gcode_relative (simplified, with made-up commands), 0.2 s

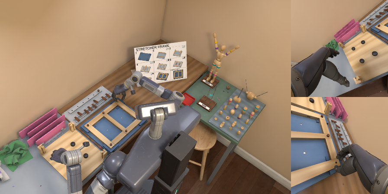R 524 -278 56, -1 0 -100, 70 71 -1, 23, tips 15 28 124, 23 66 126, 6 66 125, -10 41 66, -21 40 59. L 348 321 203, 0 0 -100, -100 0 0, 96, tips 15 12 123, 21 -106 124, 4 -106 125, -13 -107 122, -28 -104 102. Base. Camera -335 659 1571, 37 -54 -76, -76 -64 9

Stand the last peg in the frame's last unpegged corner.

T1 G91 G1 X57.3 Y5.3 Z0.1 A0.3 B-0.1 C-6.8 S23.6
